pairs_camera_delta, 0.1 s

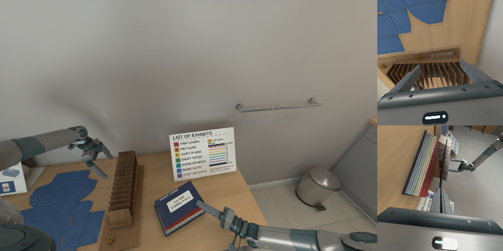R 53 387 740, -85 -26 46, -10 -77 -63, 2. L -465 236 865, 25 76 60, -18 -57 80, 128. Base. Camera 852, 0 -81 -59

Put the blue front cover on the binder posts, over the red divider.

R: position x=+1 y=+0 z=+0 rotation rx=+0.1 ry=-0.1 rz=+0.1 grip=-2 | L: position x=+6 y=+45 z=+41 rotation rx=+0.4 ry=-0.2 rz=+0.3 | base forward=+0 left=+0 turn_left=+0.0
